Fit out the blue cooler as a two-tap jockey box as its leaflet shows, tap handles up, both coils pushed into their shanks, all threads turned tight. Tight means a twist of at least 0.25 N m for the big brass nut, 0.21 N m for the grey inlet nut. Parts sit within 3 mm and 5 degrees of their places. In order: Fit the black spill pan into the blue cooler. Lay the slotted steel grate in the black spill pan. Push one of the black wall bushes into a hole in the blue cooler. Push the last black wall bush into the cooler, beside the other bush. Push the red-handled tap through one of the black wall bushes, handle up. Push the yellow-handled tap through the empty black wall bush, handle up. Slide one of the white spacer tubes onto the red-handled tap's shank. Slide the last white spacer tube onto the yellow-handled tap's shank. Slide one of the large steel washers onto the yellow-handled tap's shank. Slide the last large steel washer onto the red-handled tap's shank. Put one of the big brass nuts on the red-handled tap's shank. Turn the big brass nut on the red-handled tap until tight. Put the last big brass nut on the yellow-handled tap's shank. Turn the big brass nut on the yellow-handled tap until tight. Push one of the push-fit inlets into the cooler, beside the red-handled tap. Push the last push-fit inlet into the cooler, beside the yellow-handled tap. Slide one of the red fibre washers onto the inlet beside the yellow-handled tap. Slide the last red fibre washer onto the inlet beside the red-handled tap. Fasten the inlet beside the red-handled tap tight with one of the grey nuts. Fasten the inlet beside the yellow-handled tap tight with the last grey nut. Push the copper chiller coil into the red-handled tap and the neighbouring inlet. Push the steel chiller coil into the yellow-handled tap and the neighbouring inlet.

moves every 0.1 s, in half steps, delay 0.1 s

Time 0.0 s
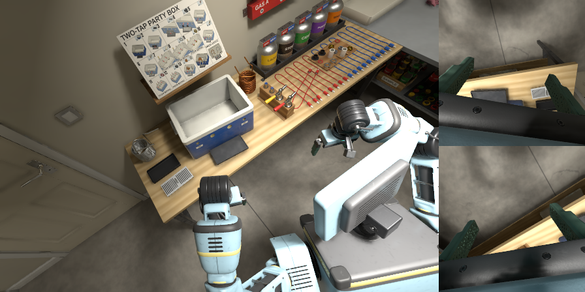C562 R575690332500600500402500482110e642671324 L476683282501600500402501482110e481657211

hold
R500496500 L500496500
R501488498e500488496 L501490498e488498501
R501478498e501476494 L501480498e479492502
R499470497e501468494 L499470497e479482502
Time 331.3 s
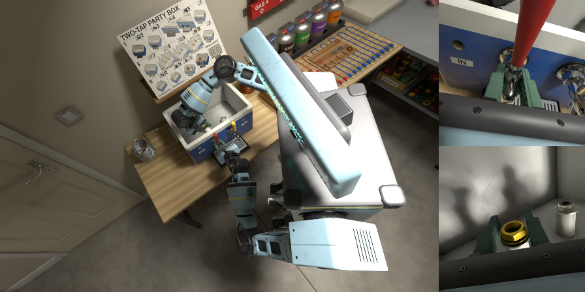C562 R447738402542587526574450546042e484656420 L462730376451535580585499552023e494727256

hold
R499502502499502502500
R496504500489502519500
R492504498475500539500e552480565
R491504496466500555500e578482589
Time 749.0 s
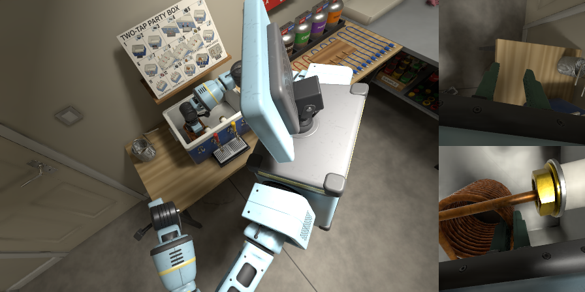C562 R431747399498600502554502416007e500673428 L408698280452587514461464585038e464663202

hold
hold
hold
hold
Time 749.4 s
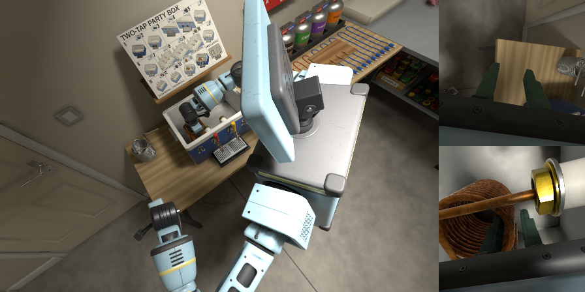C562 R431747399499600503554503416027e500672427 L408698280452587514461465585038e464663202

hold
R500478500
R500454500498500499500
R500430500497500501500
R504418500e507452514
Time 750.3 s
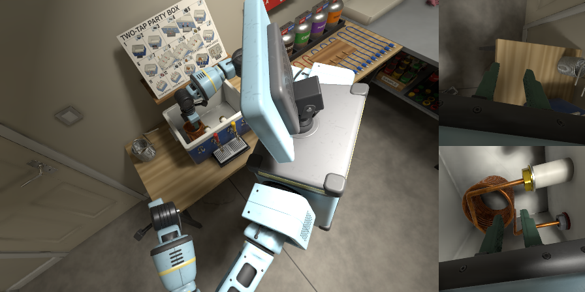C562 R436716401498600502547503412027e505656435 L407698280452587515461464585038e464663202

R571440570498570499500e569466567
R577458581498582499500e578476569
R580464585498586499500e586480566
R579470582496584498500e585486559
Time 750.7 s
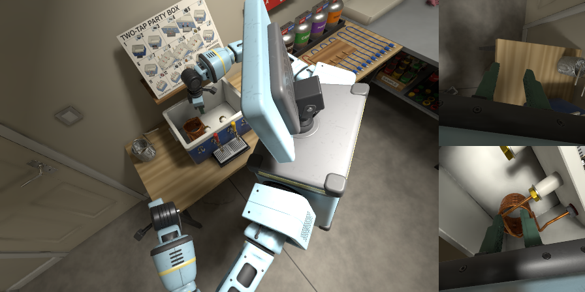C562 R449706415498600502500502400027e522649449 L408698280452587515461464585038e464663202

R563472568498570499500e572488544
R546480549498550499500e551492528
R524490524498526499500
hold
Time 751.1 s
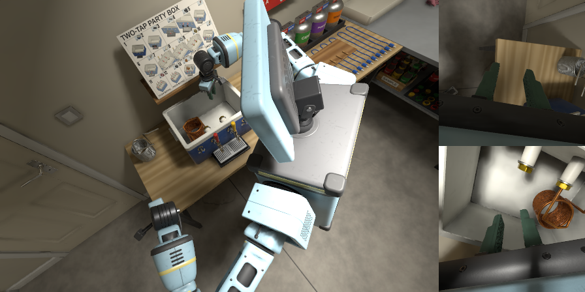C562 R462701428499600500455500411027e534648456 L408698280452587514461464585038e464663202

hold
hold
hold
B501501500
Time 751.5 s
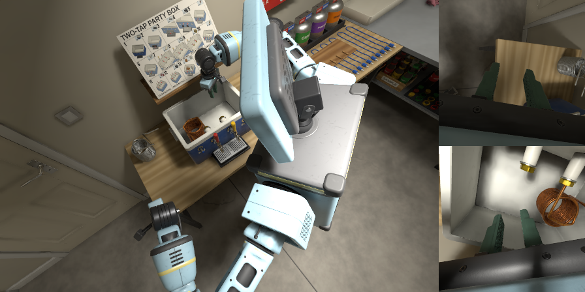C562 R462701428500600500455500411027e534648456 L408698280452587514461464585038e464663202

B502504500
B504508500
B506511500
R496500498 B507514500
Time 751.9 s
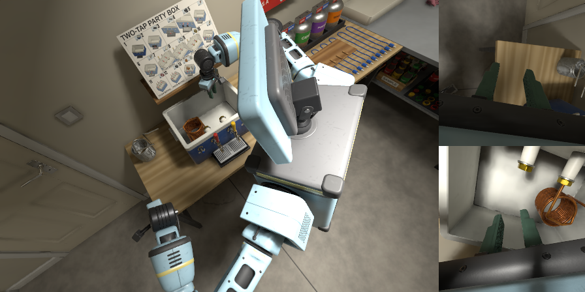C562 R460701426499600500455500411027e531648454 L405698279452587514461464585038e461663200

B508517500
B510520500
B511522501
B513525501
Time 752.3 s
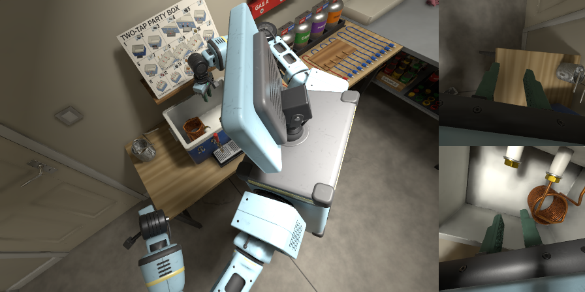C562 R452701421499600500455500411027e523648449 L398698273452587514461464585038e454663194

B514527500
B515529500
B516532500
B517534501
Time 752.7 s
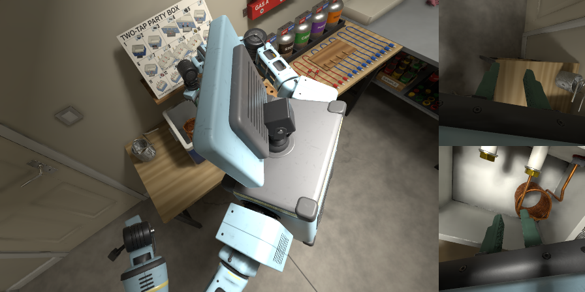C562 R441701412499600500455500411027e512648440 L386698265452587514461464585038e443663186

B518535500
B519536500
B519537500
B519538501
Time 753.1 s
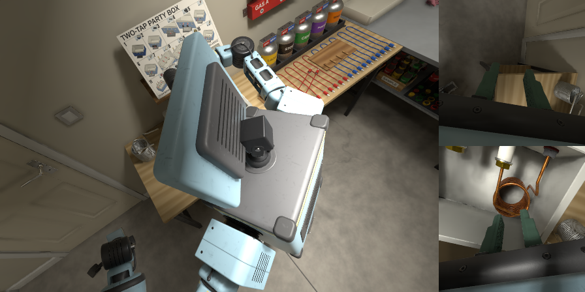C562 R424701400500600500455500411027e498648430 L370698253452587514461465585038e429663175

B520539501
B520540501
B520540500
B520540500
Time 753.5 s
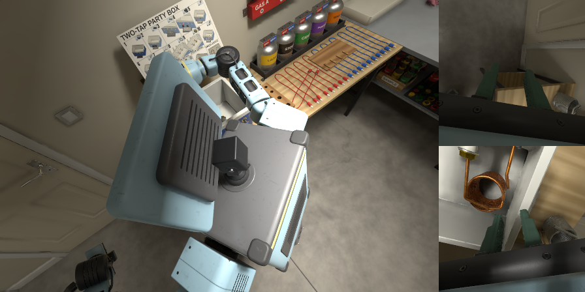C562 R409701389500600500455500411027e482648419 L355698241452587514461464585038e413663164

B520539500
B520539501
B519538501
B519537500
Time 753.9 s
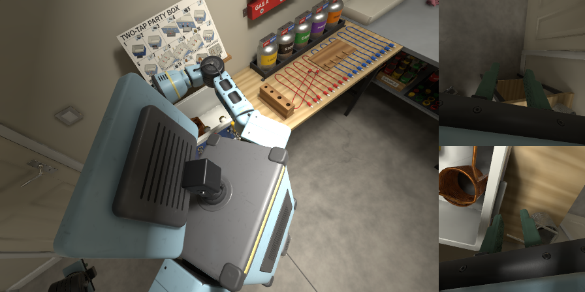C562 R393701377500600500455500411027e466648407 L340698229452587514461464585038e399663152

B518536500
B518534500
B517532501
B515530501
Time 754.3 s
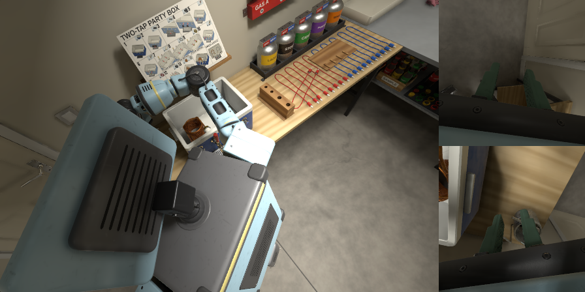C562 R380701367500600500455500411027e453648397 L326698219452587514460464585038e385663142

B514528500
B513526500
B512524500
B511521500
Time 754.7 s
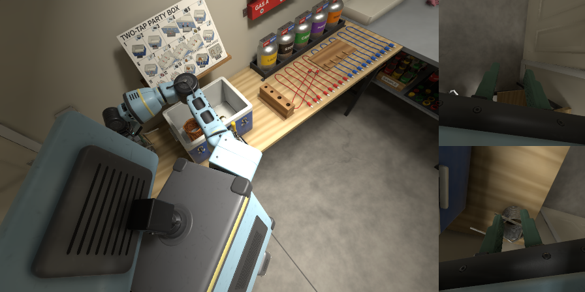C562 R370701360500600500455500411027e442648390 L317698212452587514460464585038e375663135

B509518500
B508515500
B506512500
B504509500
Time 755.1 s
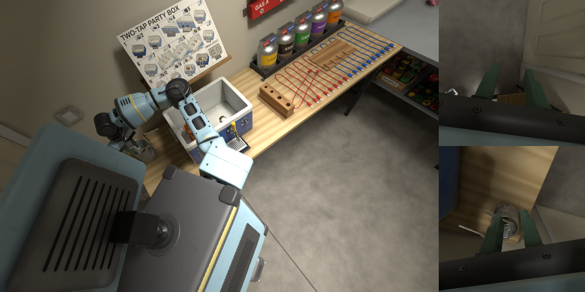C562 R365701356500600500455500411027e436648385 L312698208452587514460464585038e369663130

B503506501
hold
hold
hold
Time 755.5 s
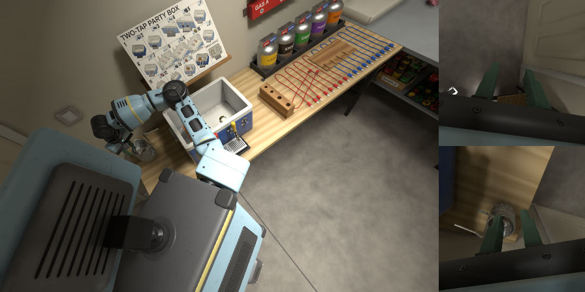C562 R363701355500600500455500410027e435648384 L310698207452587514460464585038e367663129

hold
hold
R494518519500512500503
R485540542500524500506
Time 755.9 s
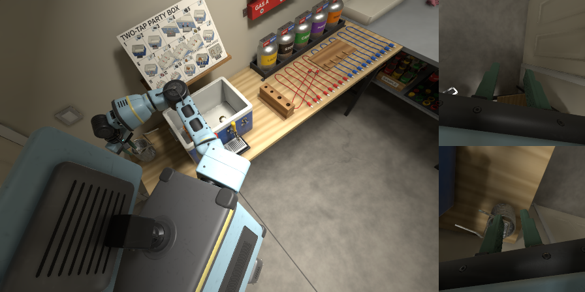C562 R363703358500600501450500413033e435648384 L310698207452587514460464585038e368663129

R481560562500534500500
R476570572500542500504
R473576578500546500500
R473576578500546500504
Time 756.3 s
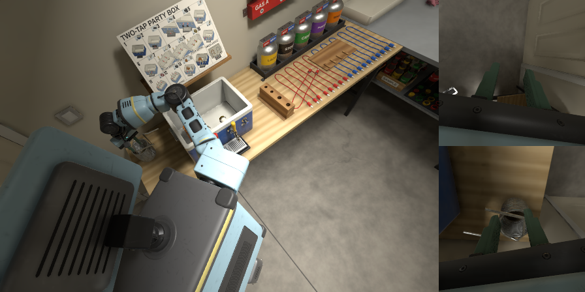C562 R358716371500600500429500429037e433656385 L310698207452587514460464585038e367663129

R475576579499546502500e482532492
R474572576499544502500e477530487
R478558563501536503500
R485544543502526501500
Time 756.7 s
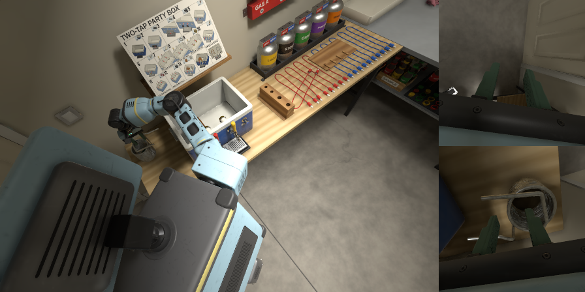C562 R353731387500600499411500455041e429663382 L310698207452587514460465585038e367663129

R491520524502514501500
hold
hold
hold
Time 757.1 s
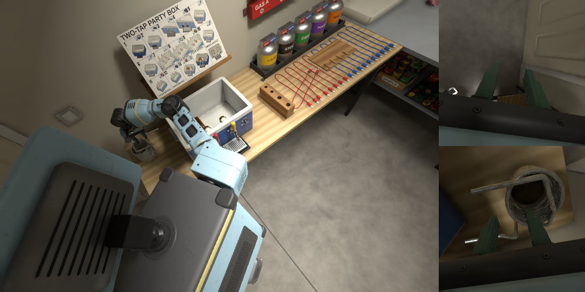C562 R352734390500600500408500461041e427665381 L310698207452587514460464585038e367663129

R505516502500502500500
R511532505500504500495
R509548504
R502552501
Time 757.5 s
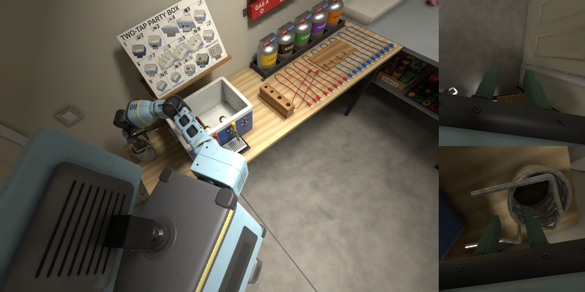C562 R354740391500600500407500462036e428668382 L310698207452587514460464585038e367663129

R499546497
R498534499500500500496
R500530500
R502530501
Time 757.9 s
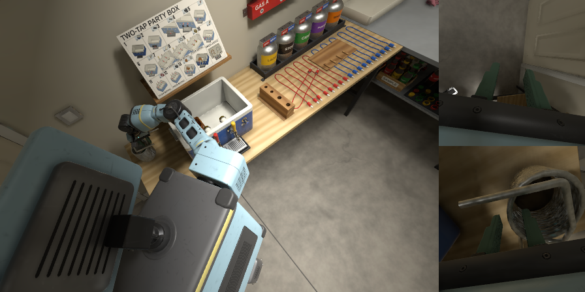C562 R354749390500600500407500462032e427672380 L310698207452587514460464585038e367663129

R500524500
R500518500
hold
R500502500
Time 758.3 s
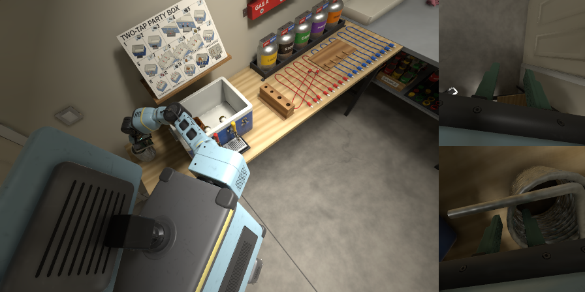C562 R354753391500600500407500462032e426674380 L310698207452587514460464585038e367663129

R500500500500500500469
R500500500
hold
hold
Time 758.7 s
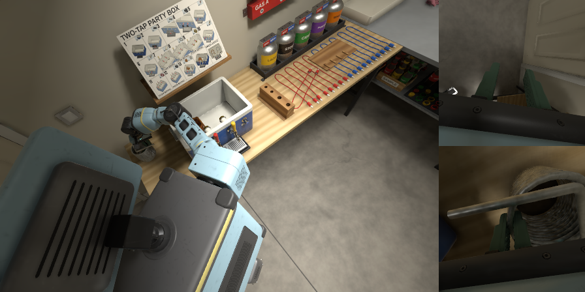C562 R354753391500600500407500462007e426674380 L310698207452587514460464585038e367663129

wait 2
R500490500
R500478500e502482505
R500450500e507468510
R502424496e519460515
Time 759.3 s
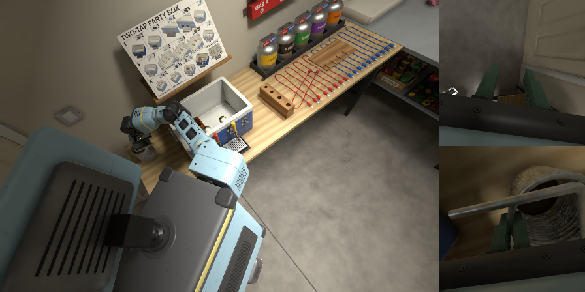C562 R354748391502600500408502462007e426671380 L310698207452587514460465585038e367663129

R516410494498504504500e535454525
R535414492499506502500e548456529
R545420488499506502500e557460530
R548424487499508502500e558462527
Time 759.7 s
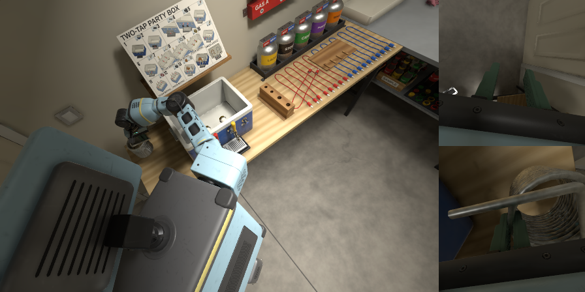C562 R360730389501600501406501465007e435662386 L310698207452587514460464585038e368663129

R549428485499508502500e555466523
R549424485499508502500e555468519
R549426485499508502500e554472516
R548426487499508502500e551472513
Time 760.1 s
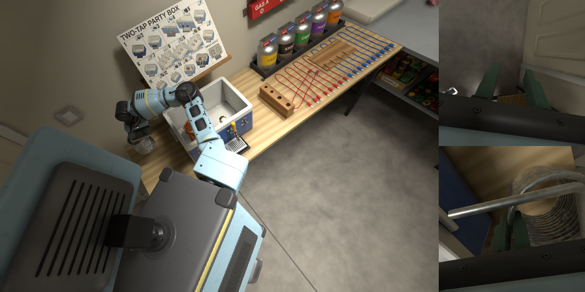C562 R372713385501600501404501471007e447655390 L310698207452587514460464585038e368663129

R551428486497506501500e550476512
R549424485499506502500e549476509
R549426485499508502500e548478506
R546422486499508502500e547478504
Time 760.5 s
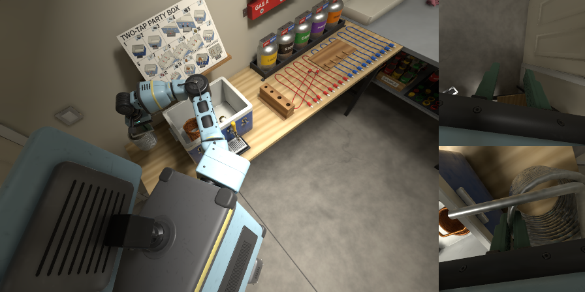C562 R381700383501600500403501476007e457650392 L310698207452587514460464585038e367663129

R548424487499508502500e543480502
R549428485499508502500e543482502
R548426487499508502500
R548426487499508502500
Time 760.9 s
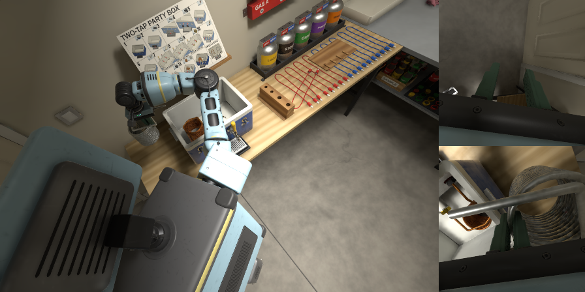C562 R392685380501600500402501481007e466646392 L310698207452587514460465585038e367663129

R549422485499508502500
R548428487499506502500
R538440489499506502500
R526456492
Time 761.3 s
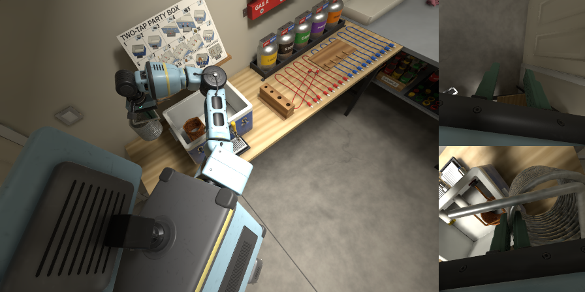C562 R402671377501600500401501486007e472643392 L310698207452587514460464585038e367663129

R513476495499502502500
hold
hold
hold
hold
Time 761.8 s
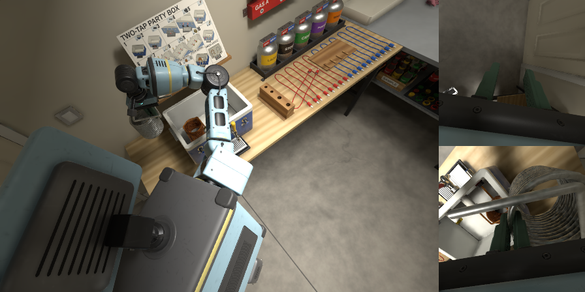C562 R404668377501600500401501487007e472643392 L310698207452587514460464585038e367663129

hold
R499494497500500504500
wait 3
B500500499
B500500492
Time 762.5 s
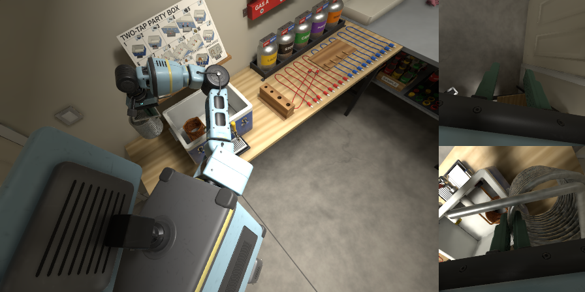C562 R404668377500600500401500487007e473643392 L310698207452587514460464585038e367663129

B501499480
R500496500 B502499465
B503499451
B504499440
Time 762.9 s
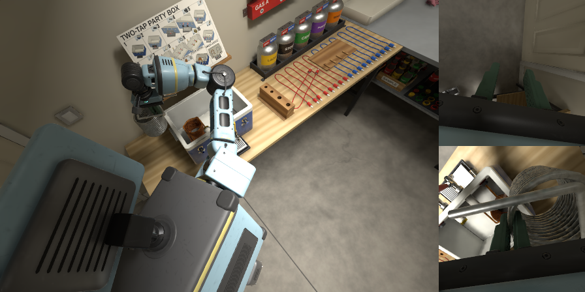C562 R413668380500600500400500495007e486643389 L307698218453587518467464587038e355663138

B504499433
B504499429
B504499427
B504498428
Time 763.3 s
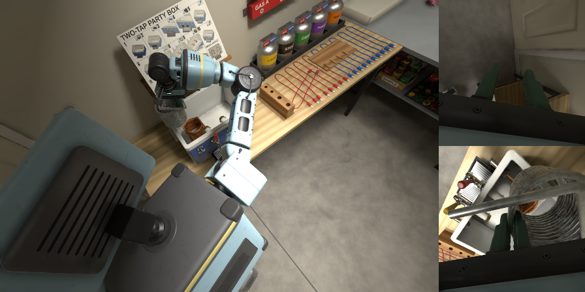C562 R438668386500600500401500515007e512643380 L302698249458587527485465592038e332663161

B504498433
B504499442
B503500453
B502500466
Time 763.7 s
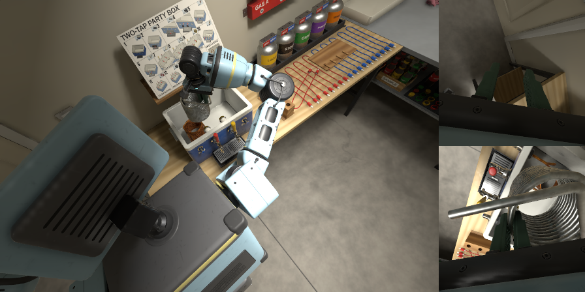C562 R463668387500600500406500534007e533643367 L303698278464587534503465594038e317663185

B501499480
hold
hold
hold
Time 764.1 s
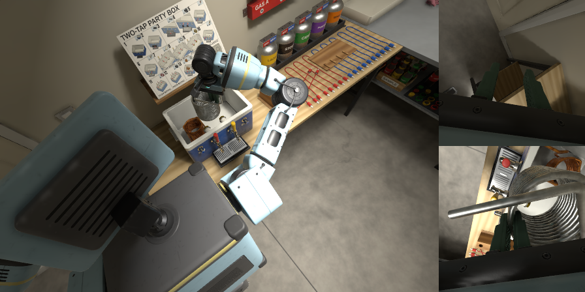C562 R470668386500600500408500538007e537643365 L304698286465587536508465593038e315663190

hold
hold
hold
R501506518501508503500
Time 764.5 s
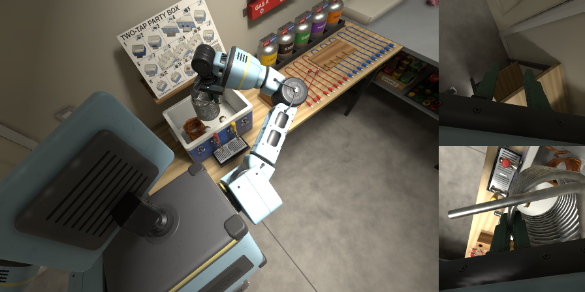C562 R469668386500600500408500538007e537643365 L304698286465587536508464593038e315663189

R500518538501516503500
R502528554500524500500
R501534564502530501500
R502536572501532503500
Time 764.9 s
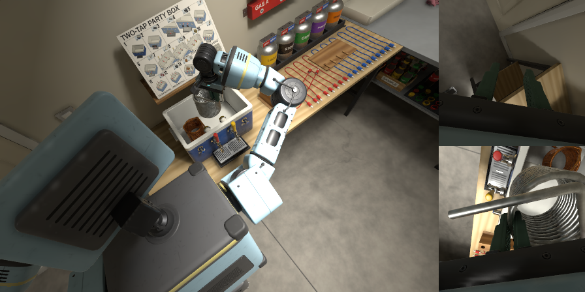C562 R470673395500600500414500551007e535645366 L304698286465587536508464593038e315663189

R502536572501530503500
R501536571502532501500
R501536571502532501500
R502536569502530501500
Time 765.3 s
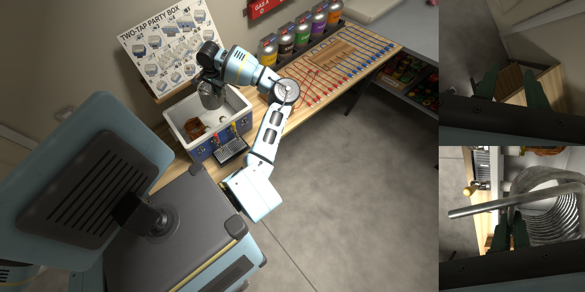C562 R470683412500600499430501572007e531647369 L304698286465587536508465593038e315663189

R502540569504530502500e471504515
R498550558504524502500e474506513
R497560545502518501500
R496568529502510501500
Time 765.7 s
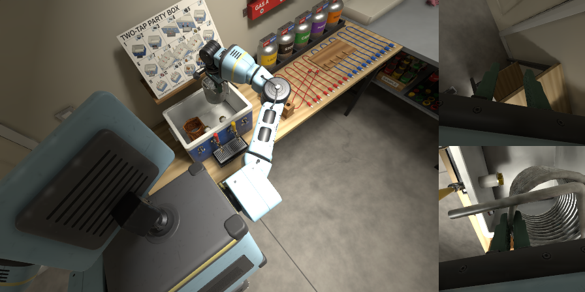C562 R470693424500600499444501583007e525649372 L304698286465587536508464593038e315663189

R493576516
R493574510
R494570508
R491568509e491520505
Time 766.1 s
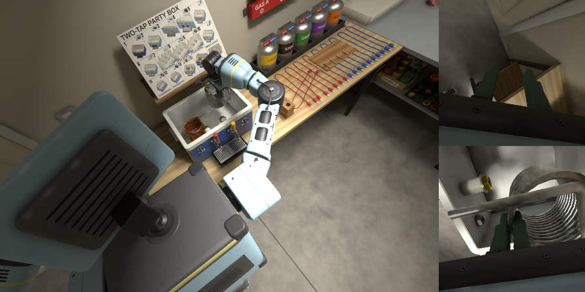C562 R469711428500600499446501584007e523656374 L304698286466587536508464593038e315663189

R491566509e489518506
R495550506e491516505
R496536505e494514504
R498514504
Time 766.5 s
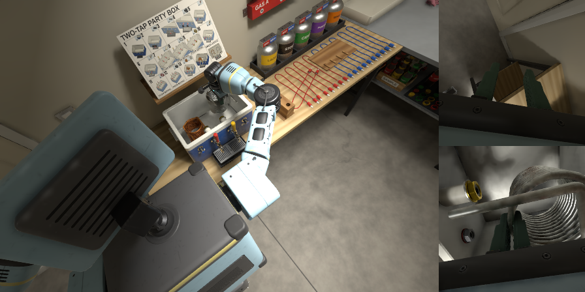C562 R468723430500600499446501584007e520660375 L304698286465587536508464593038e315663189

R500504500
hold
hold
R499522502504500502500
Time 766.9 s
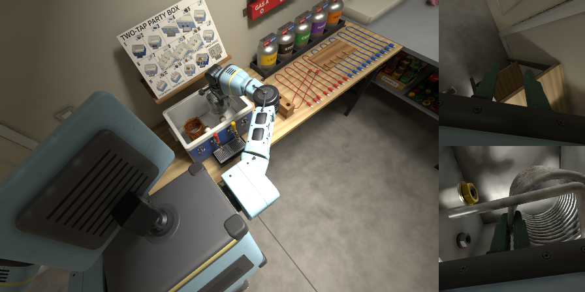C562 R468725430500600499446501584007e520660375 L304698286465587536508464593038e315663189

R501550503506502501500
R505562502506502501500
R503554503
R504548502504500500500
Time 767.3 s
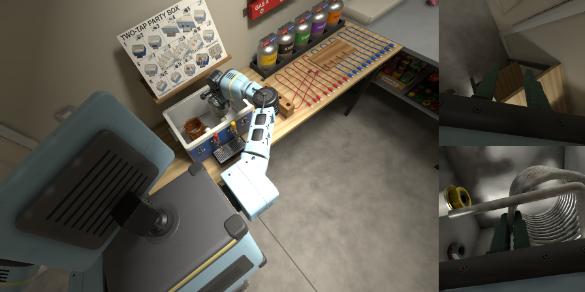C562 R468736430500600502447498585007e520665375 L304698286466587536508465593038e315663190

R501540498504500500500
R501522498
hold
hold
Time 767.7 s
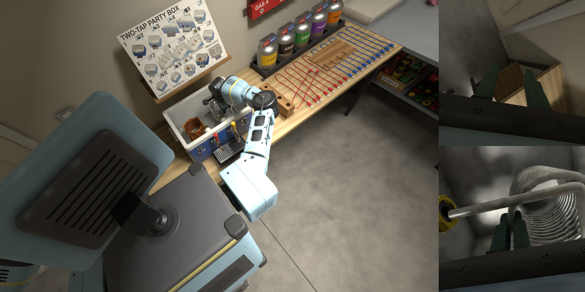C562 R469743430500600503447497585007e520668375 L304698286466587536508464593038e315663190

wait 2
R500498500
R500500500
R498502499
R498504499
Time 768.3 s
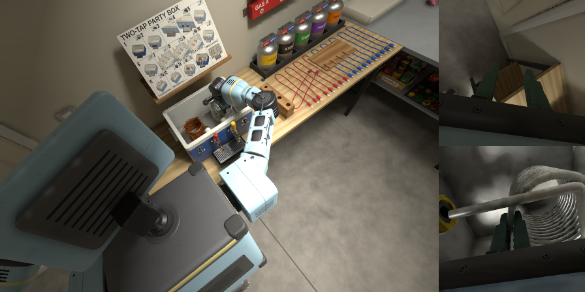C562 R469744430500600503447497585007e520668375 L304698286465587536508464593038e315663190

R500504500e497496503
R500504500
R499502502
R500504500
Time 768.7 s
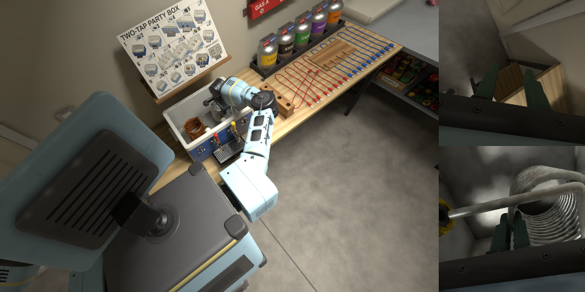C562 R469745430500600503447497585007e519668375 L304698286465587536508464593038e315663189

R500504500
R498504499
R500496500
R498496499
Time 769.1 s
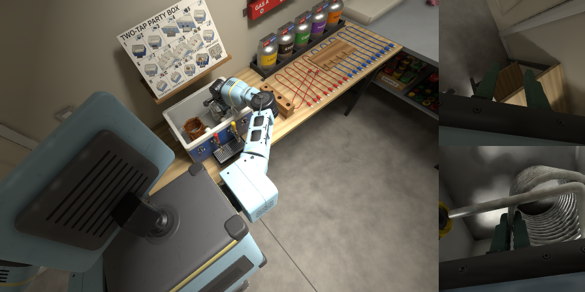C562 R469746430500600503447497585007e519668375 L304698286465587536508464593038e315663189

hold
hold
hold
hold
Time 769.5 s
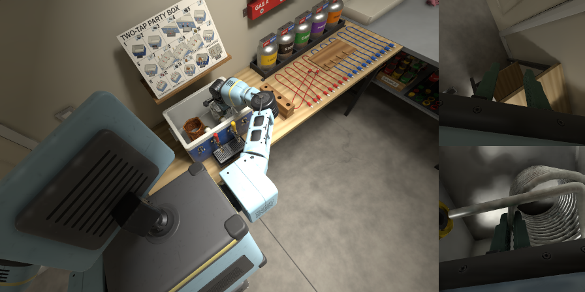C562 R469746430500600503447497585007e519668375 L304698286466587536508464593038e315663190

R500496500502500501500
R501496498
R502496495
R505496494
R506496492
R506496492
